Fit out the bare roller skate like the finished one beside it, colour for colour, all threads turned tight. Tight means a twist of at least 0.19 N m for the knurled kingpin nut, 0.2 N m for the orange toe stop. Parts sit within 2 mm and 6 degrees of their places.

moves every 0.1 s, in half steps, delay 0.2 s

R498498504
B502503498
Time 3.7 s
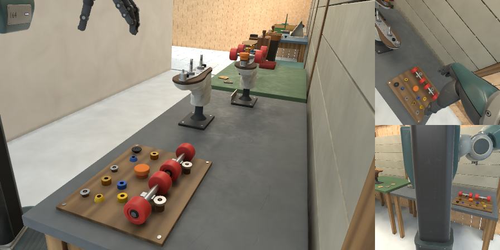C523 R461516414499600500600501500096t515488623i521606624m504606625r487607622l472604602e372449365

B506510492
R498500504 B513521483
B520531474
B527541467
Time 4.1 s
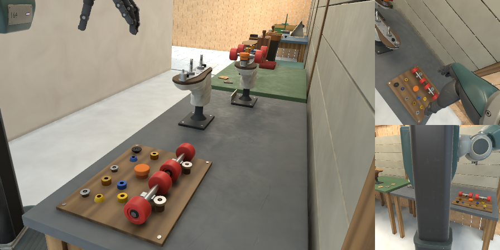C523 R461516415499600500600501498096t515488623i521606624m504606625r487607622l472604602e373448368

B532548462
B536554457
B539557453
B540558451
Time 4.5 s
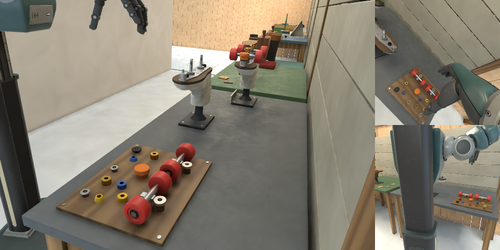C523 R467516423499600500599501488096t515488623i521606624m504606625r487607622l472604602e374448384

B540558452
B538556454
B535552457
B530545462
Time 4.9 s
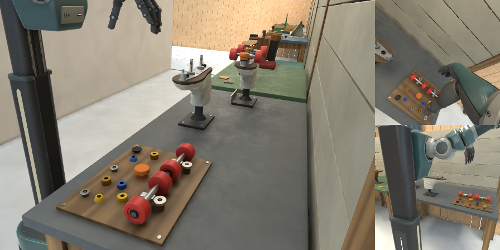C523 R475516430499600500597501474096t515488623i521606624m504606625r487607622l472604602e377449404

B525538469
B519529476
B512519484
B505508492
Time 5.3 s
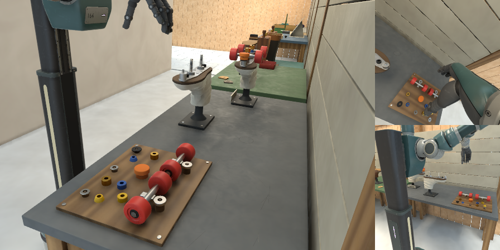C523 R481516435499600500594501465096t515488623i521606624m504606625r487607622l472604602e380449418

hold
hold
hold
hold
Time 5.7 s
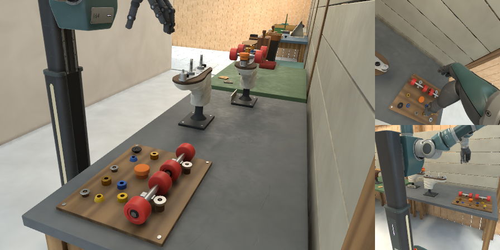C523 R481516434499600501593501464096t515488623i521606624m504606625r487607622l472604602e380449419

hold
hold
hold
hold
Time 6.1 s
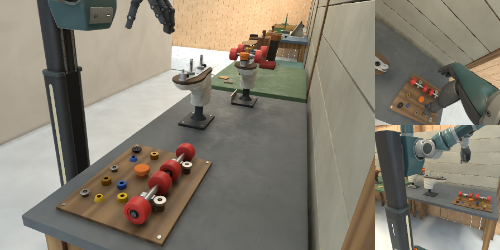C523 R481516435499600500593501464096t515488623i521606624m504606625r487607622l472604602e381449420

hold
Ri501500500r500494501l500499500
Ri502500500m501500500r500467498l502482507
Rm502500500r502438474l505451500
Ri502500500m502500500r502444453l507437475
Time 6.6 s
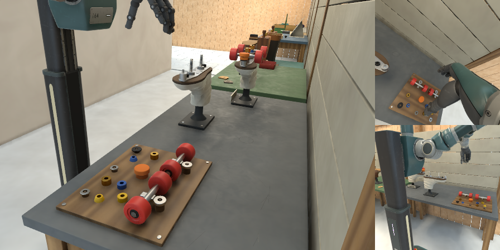C523 R481516435499600500593501464096t515488623i522605624m504606625r487603622l472603603e381449420

Rr503468451l505455455
Rl503483458
Rr500499490l500499479
Rl501500496
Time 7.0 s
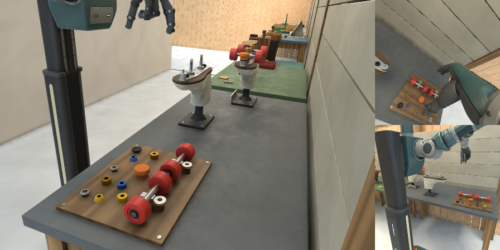C523 R481516435499600500593501464096t515488623i524605624m506606625r490540575l478538573e381449420

R498506499500498500500t500505501i500492501m500495500r500501496l501501497
R497520494500494500500t500510501i500486501m500489500
R493538483500490500500t500511501i500486501m500488500l500501498
R489558469498486499500t500513500i500489500m500488500
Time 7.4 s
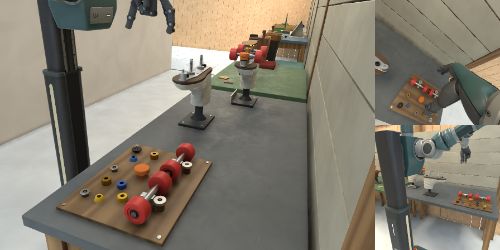C523 R481517434499600501594501465096t515490624i524600625m506604625r490540568l479539561e381450419

R486574459498482499500t500512500i500489500m500488500
R484588453500478500500t500513500i500489500m500488500
R485594451500476500500t500513500i500489500m500488500e477584479
R485596451498474499500t500512500i500488500m500488500e476572485
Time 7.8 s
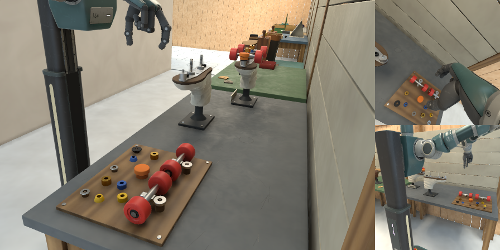C523 R479529427499600500597501475065t515506624i524584626m506588625r490540566l479539560e376464414

R483596450498474499500t500510500i500495500m500488500e487556491
R483594450498476499500t500508500i500495500m500495500
R484594449498476499500t500502500m500496500
R484596449498476499500t500502500
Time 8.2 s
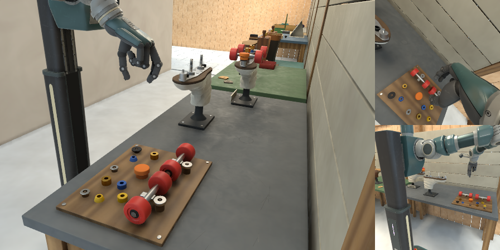C523 R476549417499600500600501493038t515520624i524573626m506573625r490540566l479539560e373477411

R485596447498476499500t500505499i499495499m500495499r500500499l500500499
R482596448498476499500t500501500i500499500m500499500r501500500l501500500
R484592453498476499500
R485590460498478499500t500499500
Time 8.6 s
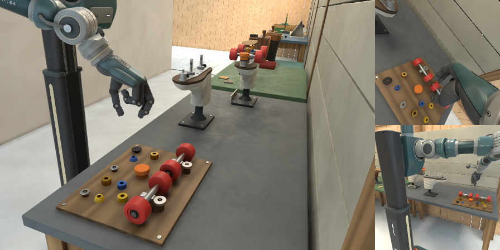C523 R472569406500600500600500509030t515524624i523569625m506569625r490540566l478539559e372496411

R491580470498484499500i500501500
R493566483498490499500r499500500
R497546494
R497528501499498502500
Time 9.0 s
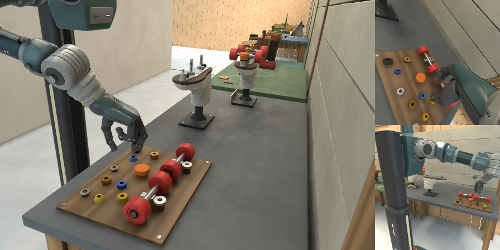C523 R470586398500600500597499523031t515524624i524570626m506570625r491540566l479539560e373515414

R499512502
hold
R499500502
hold
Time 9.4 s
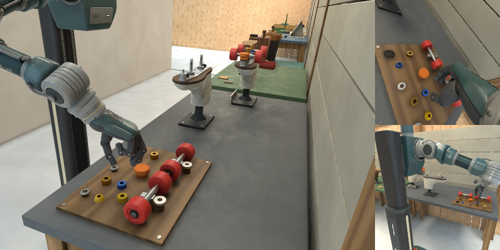C523 R470592398500600500597500524031t515524624i524570626m506570625r490540566l479539560e373518415

hold
hold
hold
R498498504
R497496505
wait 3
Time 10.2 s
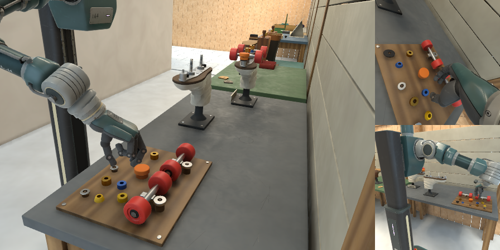C523 R469592398500600500597500524031t515524624i524570626m506570625r490540566l479539560e373518415

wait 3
R497512501
R496524500
R493536501
R491538500498500499500
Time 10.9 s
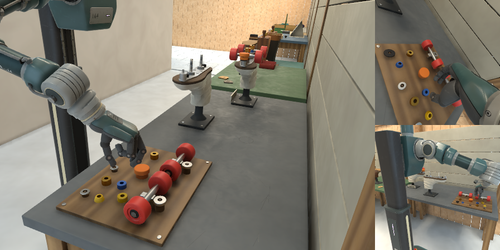C523 R469594398500600500597500524031t515524624i524570626m506570625r490540566l479539560e374520415

R491540500
R493540501
R497534501
R499528502
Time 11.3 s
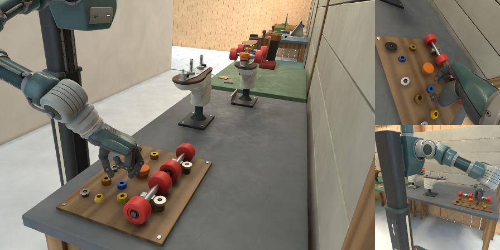C523 R468602397500600500597500524031t515524624i524570626m506570625r490540566l479539560e374525417

R499518502
R498514504
hold
R499502502
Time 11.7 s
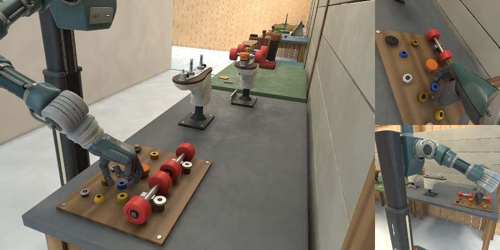C523 R468607397500600500597500524031t515524624i524570626m506570625r490540566l479539560e375528419

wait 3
Rt500504501i500494500m500495500
hold
Rt500504500i500494500m500495500
Rt500506500i500496500m500495500
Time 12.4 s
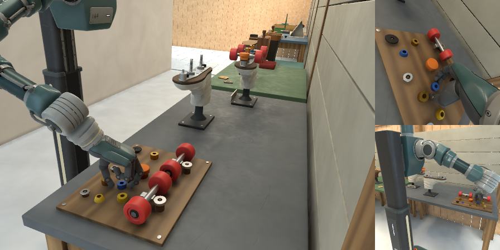C523 R468607397500600500597500524027t515525624i524568626m506568625r490540566l479539560e375529419

Rt501511497i499495498m500495498r500500499l500500499
Rt500501500i500498500m500498500r501500500l500499500
Rt500508498i499495499m500496499r500500499l500500499
Rt501518494i499489497m500491497r500500497l500500498
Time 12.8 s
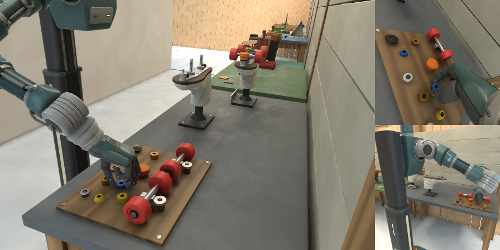C523 R468607397500600500597500524017t516531624i523563625m506563625r490540566l479539559e375529419

Rt503527489i498485495m500487494l501500497
Rt502523492i498488496m500490495r500500497l501500497
R498496504t502519494r500500497
R498490504t501516495i498490497m499491497l500500498
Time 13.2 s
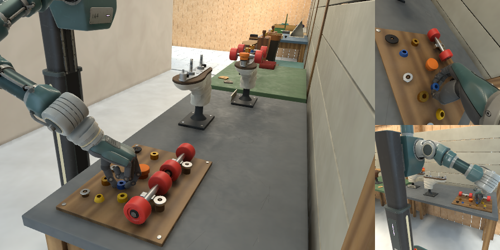C523 R468607397500600500597500524014t515532624i524561625m506562625r490540563l479539557e375529419

R501482503t501514496i499492498m499493498r500500497l500500498
R501476503t501511497i499494498m500495498l500501498
R500464504t501509498i499495499m500496499r500501497l500501498
R501446507500502500500t501506499i499496499m500497499l500501498
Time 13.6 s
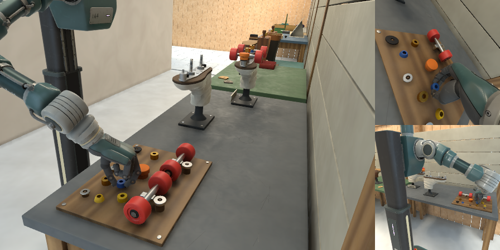C523 R468605397500600500597500524015t515531624i524561626m506561625r490540560l479539554e375527418

R507430524500504500500t500505499i499497499m500498499
R518422551500506500500t500504499i499497499m500498499r500502500l500501500
R528420571500508500500t500503499i500498499m500499499r500501502l500500502
R532420580500510500500r500500503
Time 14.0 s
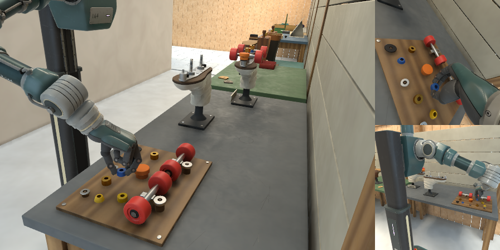C523 R469595400500600500597500522016t515530625i524561626m506562625r490541558l479540552e372517415

R533422583501512498500i500499500r500499503l501499503
R532424585503512499500t501506498i499497499
R532424585503512499500t501510498i499495499m500496499r499500499l501500500
R532424585502512501500t501511497i499494498m500495498r499501497l500501498
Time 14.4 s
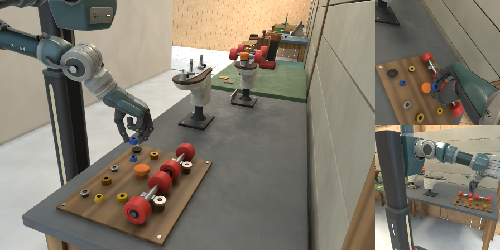C523 R475579415500600499599500515017t515530624i524562626m506562625r490541561l479540555e373510413

R532424585500512500500t501514497i499493498m500494498
R533424583500512500500t501512497r500501497l500500498
R531424582500512500500t501510497i499494498m500495498l500501498
R531424582502512501500t501508498i499495499m500496499r500501498
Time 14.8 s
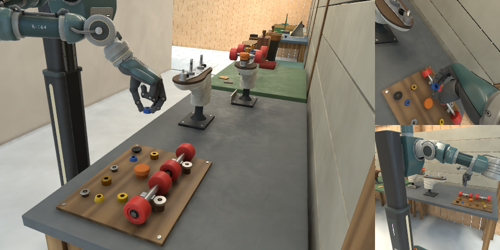C523 R482563432500600499600500507015t515531624i524561626m506562625r490542559l478541553e379517413

R532424585502512501500t501506498i499496499m500497499
R532424585500512500500t501504499i499497499m500498499r500501500
R533426588500512500500t500503499m500498499r500500502l501499501
R535432589500512500500i499498499r500499503l501499502
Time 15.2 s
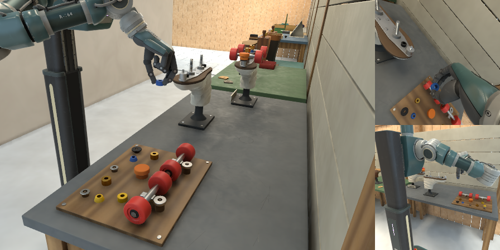C523 R489548448500600500600500498016t516531624i524562626m506562625r490542557l478542552e398528415

R536440594502512501500t500506498i499497499l501499503
R537448597500514500500t501510498i499495499m500497499l500500501
R539458602500514500500t501513496i499494498m500495498r500501498l500500499e627474538
R541468606500514500500t501515496i499492498m500494498e616444532
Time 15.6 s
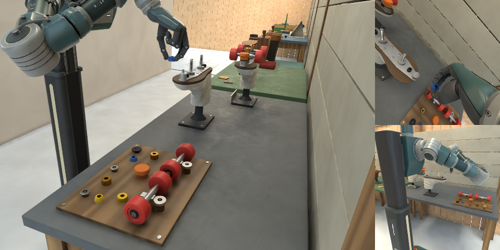C523 R497535465500600500599500490016t515530624i524562625m506562625r490542560l479541554e425531421

R541478606500514500500t501513497l500501498e607430532
R542488608502514501500t501511497i499493498r500501498l500501498e601428540
R541498610502516501500t501510497i499494498m500495498e595428548
R543504611500516500500t500507498i499495498m500497499e591424559
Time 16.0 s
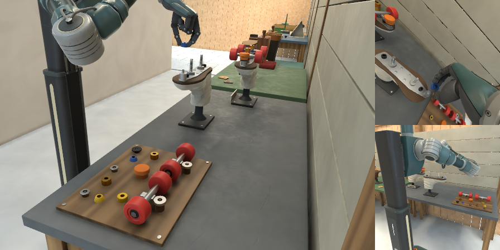C523 R506529486500600499598500480015t515531624i524561626m506562625r490543558l478541552e448518429

R540506607500516500500t500505499i499496499m500498499e582424564
R539506602501514498500t500504499i499497499r500499501l501499501e571422567
R534510586501512498500r500499502l501499502e554434560
R525518563501508498500m500499500r500499503e536458547
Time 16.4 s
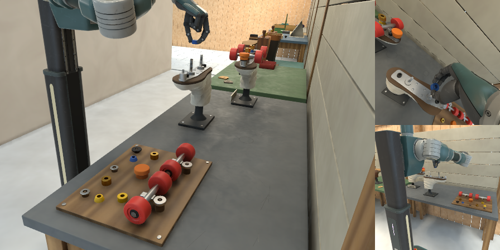C523 R515530507500600499595500469016t515530624i524561626m506562625r490543556l478542551e466503441

R514522537502506501500t501506498l500500502
R505518516t501508498m500498499
R499510506i499496499m500497499r500500499l500500499
Rt501510497i499494498m500495498
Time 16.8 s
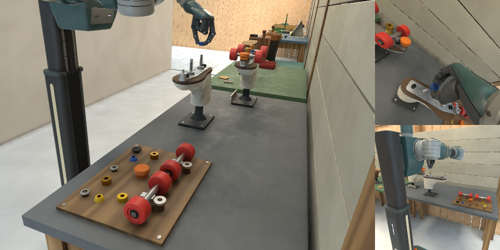C523 R520534518500600499593500463016t515530624i524561625m506562626r490542559l479541553e471498449

Rt501512497i499493498m500494498r500501498l500501498
Rr499501498
Rl500501499
Rt501511497m500495498
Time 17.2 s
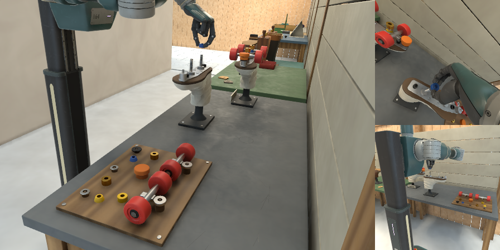C523 R520535518500600500593500463015t515531624i524561625m506562625r490543557l478542552e471498449

Rt501509497i499495498m500496498r500500499
Rt501508498
Rt501507498i499496499m500497499
Rt501510498i499495499m500496499
Rt501514496i499493498m499495498
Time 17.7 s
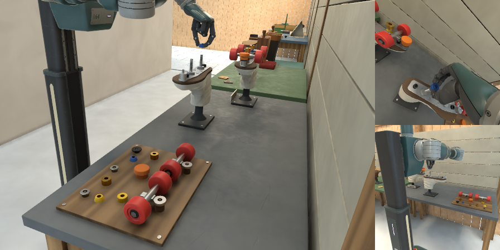C523 R520535518500600500593500464016t516530624i524561625m506562625r490543556l478542551e471498449

Rt501513497
Rt501510497i499494498
R499506502498500499500t501508498i499495499m500496499
R500516500496500498500t501507498m501497499
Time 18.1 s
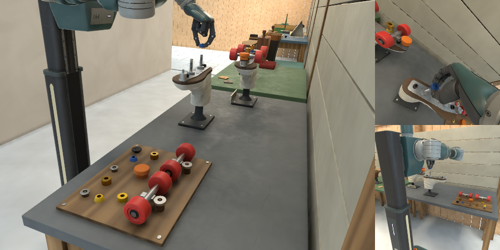C523 R520535518500600500593500464015t516531624i524561625m506562625r490543556l478542551e471498449

R498524499t501506498i499496499
R498526499t500505499m500498499r500500501l501499501
R498524499t500504499i499497499r500499502
R499518502t500505499l501499502
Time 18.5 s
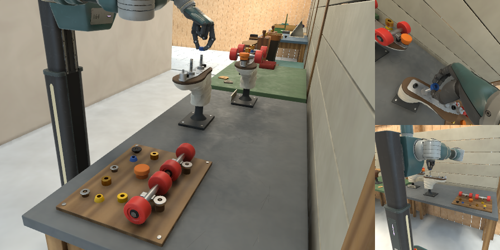C523 R520539517500600499593499464016t516530624i524561626m506562625r490543556l478542551e471501448

R499512502t501507498
R498508504
R499506502t501508498i499496498
Rt500509498i499494498m500496499r500501499l500501499
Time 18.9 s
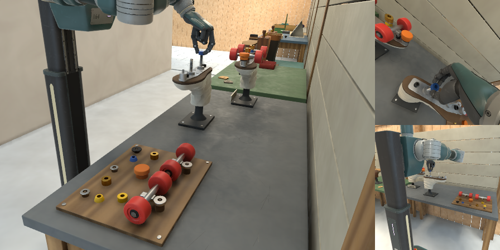C523 R520542517501600499593499463016t516530624i524562626m506562625r490542558l479541553e470502448

Rt501511497i499493498m500495498r500501498
Rt501514497i499492498m500494498l500501498
hold
R498500504t501511497i498494498m500495498
